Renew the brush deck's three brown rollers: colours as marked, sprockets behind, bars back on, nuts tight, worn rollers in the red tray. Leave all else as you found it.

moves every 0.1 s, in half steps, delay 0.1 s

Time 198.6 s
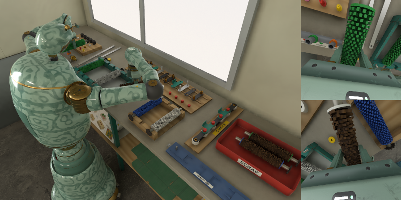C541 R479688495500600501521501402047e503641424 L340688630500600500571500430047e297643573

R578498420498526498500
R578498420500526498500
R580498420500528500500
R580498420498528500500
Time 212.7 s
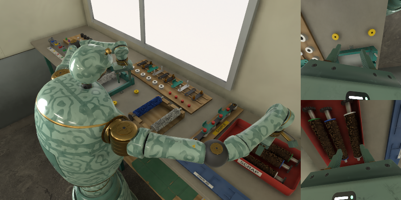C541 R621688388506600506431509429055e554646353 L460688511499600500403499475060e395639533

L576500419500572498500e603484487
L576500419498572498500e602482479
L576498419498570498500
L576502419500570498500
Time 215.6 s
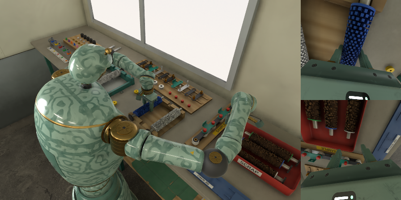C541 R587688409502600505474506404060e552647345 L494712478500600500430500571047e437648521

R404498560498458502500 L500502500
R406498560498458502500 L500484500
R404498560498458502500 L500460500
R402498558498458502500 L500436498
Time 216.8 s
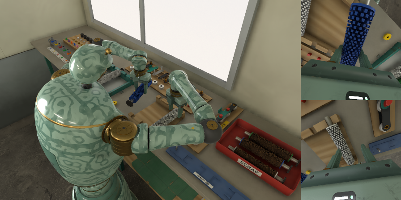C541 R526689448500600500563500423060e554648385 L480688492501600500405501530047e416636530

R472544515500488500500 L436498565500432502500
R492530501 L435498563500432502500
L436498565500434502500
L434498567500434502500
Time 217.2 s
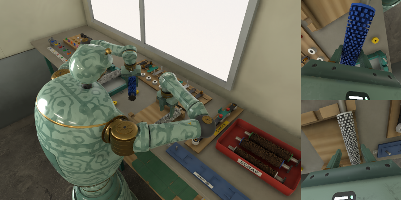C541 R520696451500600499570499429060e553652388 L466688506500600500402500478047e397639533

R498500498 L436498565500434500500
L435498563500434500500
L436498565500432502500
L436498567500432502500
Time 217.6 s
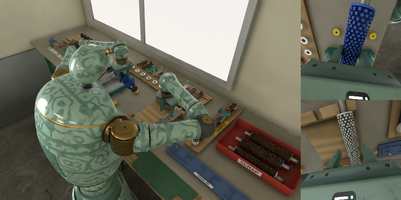C541 R520696451500600499570499429060e552652388 L452688521501600499426500433047e379641532

L436498565500434502500
L436498565502434502500
L436496565502434502500
L438496567500434500500
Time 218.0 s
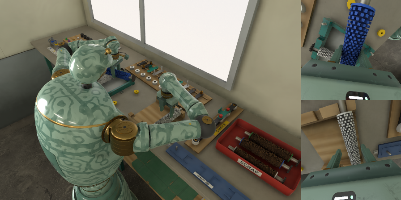C541 R520696451500600499570500429060e553652388 L437688535500600500469500405047e365643528

L436498567500432500500
L436498565500432502500
L438498565500434502500
L436498567500434500500
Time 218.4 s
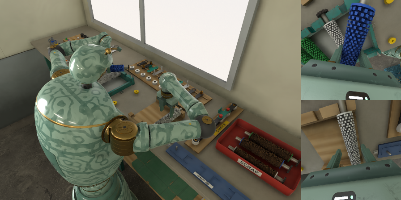C541 R520696451500600499570499429060e552652388 L423688550500600499520499402047e356644524

L438500565502436500500
L443520558502440502500
L449542551500448502500
L471554531500468500500
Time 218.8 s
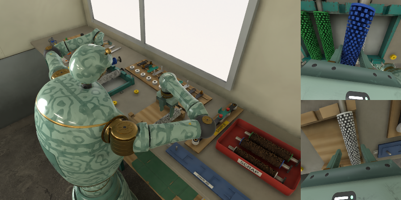C541 R520696451500600500570499429060e552652388 L410692564500600500563500423047e352645522

L489552510
L500530498
hold
L502498498
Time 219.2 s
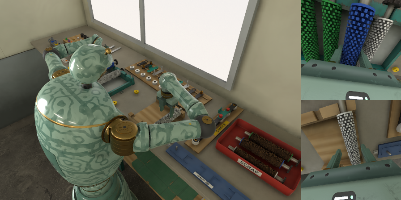C541 R520696451500600499570499428060e552652388 L407701567500600500570500429047e351647521

L500498498500500500500
hold
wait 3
R502500498
hold
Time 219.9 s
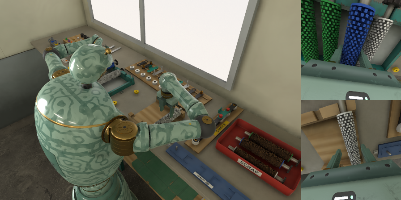C541 R520696451500600499570499429060e553652388 L407701566500600500570500429047e351647521

hold
hold
R499522496502500500500
R499546492
R499552492
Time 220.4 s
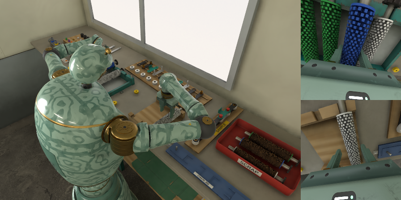C541 R520700451500600500570500429060e552656386 L407701566500600500570500429047e351647521

R500548498
R498544500
R498538498500500500470
R500524498
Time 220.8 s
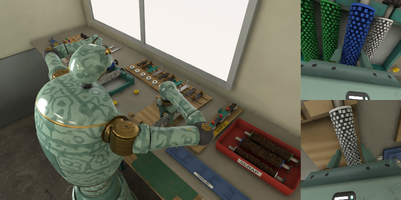C541 R520710450500600500570500429060e551664385 L407701566500600500570500429047e351647521

R500506498
hold
R500496498
R500478498
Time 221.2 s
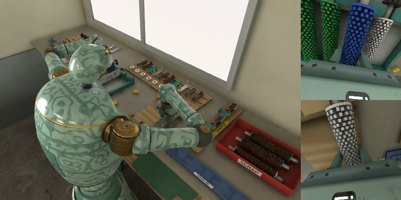C541 R520712450500600500570500428047e551664385 L407701566500600500570500429047e351647521

R500454500
R500436500
R500428500500504500500
R502428500500518500500
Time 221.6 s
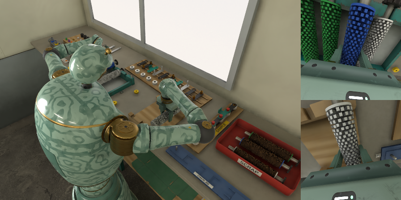C541 R520700450500600500569500428047e553655386 L407701566500600500570500429047e351647521

R504434499500536500500
R504454501500552500500
R505474503500562500500
R507484503500564500500
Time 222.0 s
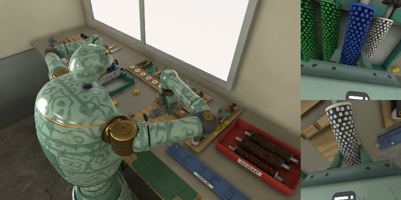C541 R521690451500600500538500407047e553644386 L407701566500600500570500429047e351647521

R506488501500564500500
R506490501500566500500
R506492501500566500500
R506492501500566500500
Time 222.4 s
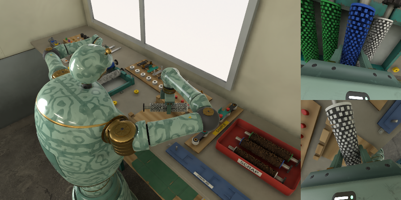C541 R523689451500600500488500401047e553638386 L407701566500600500570500429047e351647521

R506492501500566500500
R504494501500566500500e498482498
R504494501500566500500
R507494503500566500500
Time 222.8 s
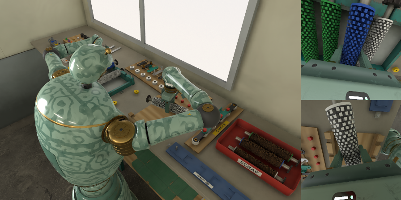C541 R524688452500600501440500420047e552633385 L407701566500600500570500429047e351646521

R507496503500566500500
R504496501500566500500
R504494501500566500500
R506494501500566500500
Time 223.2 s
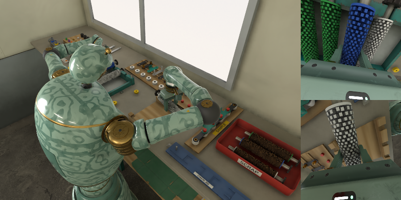C541 R525688453500600501409500459047e551628385 L407701566500600500570500429047e351646521

R506496501500568500500
R506496501500566500500
R506496501500566500500
R506496501500566500500
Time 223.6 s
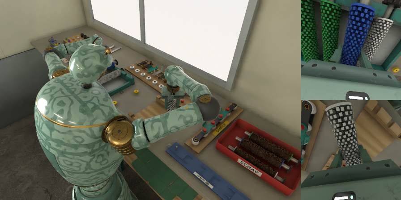C541 R527688453500600501400500510047e550624385 L407701566500600500570500429047e351646521

R506496501500568500500
R504496501500566500500
R504496501500562500500
R504496501500552500500
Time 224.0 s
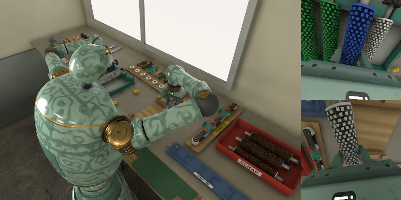C541 R528688454500600500418500557047e548619386 L407701566500600500570500429047e351646521

R504496501500538500500
R502496500500520500500
hold
hold
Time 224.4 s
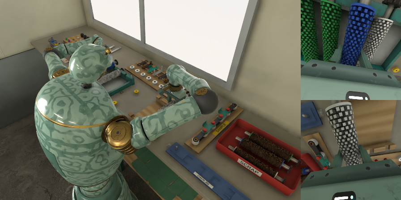C541 R529688454500600500430500571047e548617386 L407701566500600500570500429047e351646521

hold
L500500498
L500504498
L498508498
L498508498
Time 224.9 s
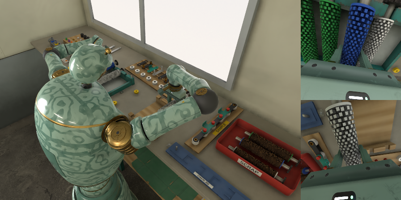C541 R529688454500600500430500571047e548617386 L407703566500600500570500429047e351647521

R498498498500502500500 L498506498
L500506498
L500508498
R500496498 L500508498
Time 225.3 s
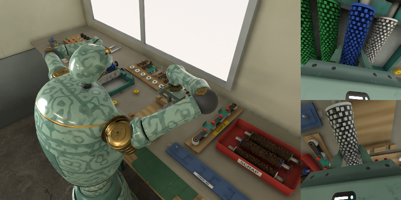C541 R529688454500600500431500572047e548617386 L407705566500600500570500429047e351647521

L500506498
L500506498
L500508498
L498508500
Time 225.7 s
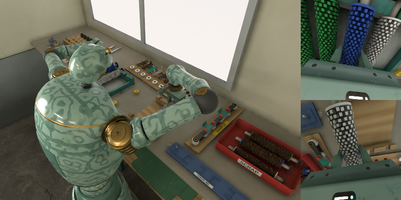C541 R529688454500600500430500572047e548617386 L407708566500600500570500429047e351647521

L498506500
L500506498
L500508498
L500508498
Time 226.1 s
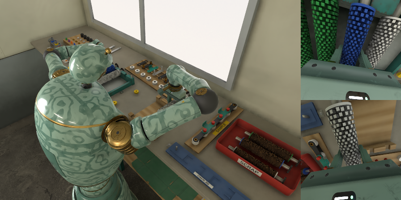C541 R529688454500600500430500572047e548617386 L407710566500600500570500429047e351648522

L498506498
L498506498
L500508498
L500508498
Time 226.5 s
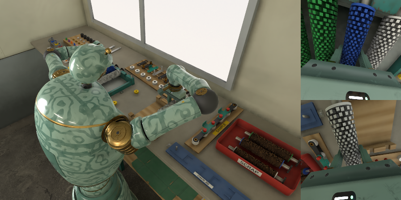C541 R529688454500600500430500572047e548617386 L407712566500600500570500429047e351648521

L500496498500500500500
hold
hold
hold
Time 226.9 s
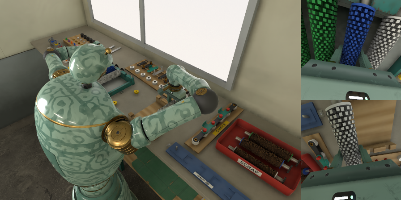C541 R529688454500600500430500572047e548617386 L407712566500600500570500429047e351648521

hold
hold
L498498498500500500510
L498498498500500500508
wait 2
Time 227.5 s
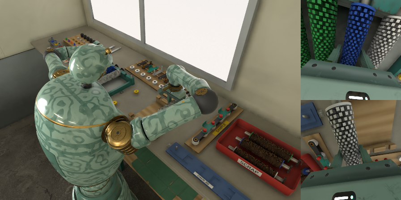C541 R529688454500600500430500572047e548617386 L407712566500600500570500429055e351648521

hold
L500480500
L500454498
L498436498500500502500
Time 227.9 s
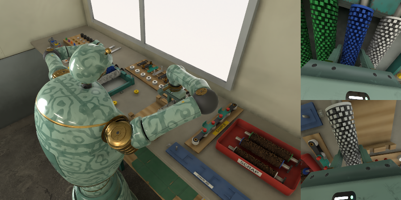C541 R529688454500600500430500572047e548617386 L407707566500600500570500429055e351647521

L500428500500502502500
L511424494500520500500
L524424486500542500483
L539446479500568500500
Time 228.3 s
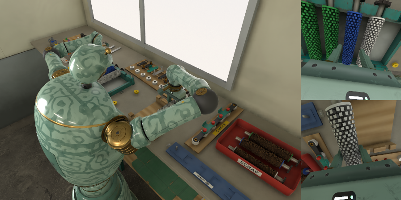C541 R529688454500600500430500572047e548617386 L410691565500600501558500419044e352645522

L549478476500586500500
L552496473500594500500
L554500471500598500500
L554500471500596500500
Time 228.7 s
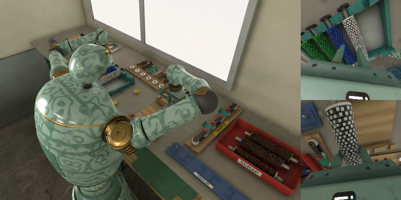C541 R529688454500600500430500572047e548617386 L421688560500600500493500400038e358645526

L554498471500596500500e533490515
L554498473500598500500
L552498473500598500500
L552500473500596498500
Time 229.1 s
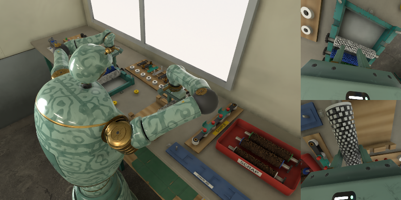C541 R529688454500600500430500572047e548617386 L433688554499600500427500432038e367643529

L554500473500596498500
L554498471500596500500
L554498471500596500500
L552498473500596498500
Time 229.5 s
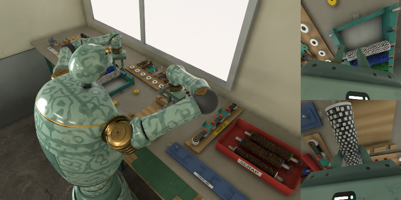C541 R529688454500600500430500572047e548617386 L446688548499600500400499498038e376641532

L550498474500594498500
L543498477500578498500
L534500482500558500500
L519500491500534500500
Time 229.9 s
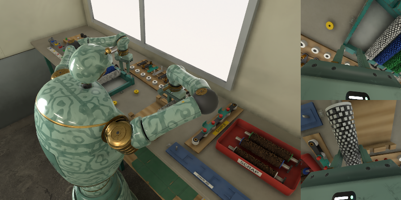C541 R529688454500600500430500572047e548617386 L455688543499600500416499555038e385640533

hold
L498498498
hold
hold
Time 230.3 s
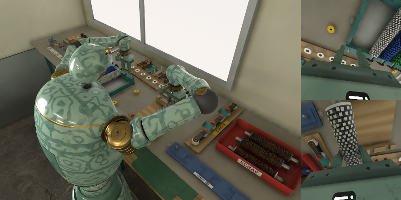C541 R529688454500600500430500572047e548617386 L456688543500600500419500559038e385639533

B500502500
B500507500
B499513500
B498519500
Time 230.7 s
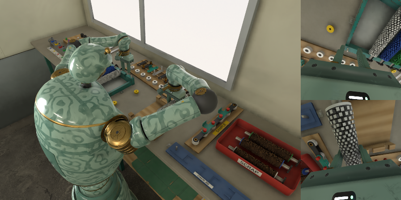C541 R527688456499600500430499572047e546617388 L454688545499600500419499559038e383639535

B498524500
B498529500
B498534500
B497539500
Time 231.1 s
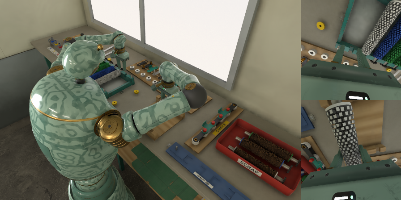C541 R517688464499600500430499572047e536617397 L445688553499600500419499559038e374639543

B497542500
B497546499
B496550499
B496553500
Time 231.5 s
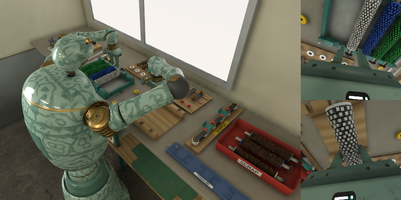C541 R502688478499600500431499572047e521617410 L430688567500600500419499559038e359639557

B496555500
B496557500
B496557500
B496559500
